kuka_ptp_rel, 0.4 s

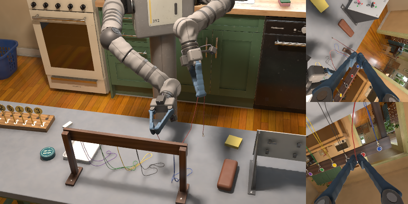R joints 91 14 -124 70 39 -92 -20, 827 -199 1020, 90 -43 -9, 44 87 22, 1. L joints 106 -1 -104 50 97 -78 -6, 801 -14 1136, 67 5 -74, 74 6 67, 0. Camera 1907 -356 1965, -79 12 -60, 18 98 -5

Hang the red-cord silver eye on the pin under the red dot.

R: PTP_REL {A1 -3.40, A2 -0.46, A3 3.54, A4 -7.97, A5 -6.69, A6 6.47, A7 -9.27}
R: GRIP(0.0)
L: PTP_REL {A1 -0.08, A2 0.02, A3 -0.04, A4 0.03, A5 -0.09, A6 0.10, A7 0.02}
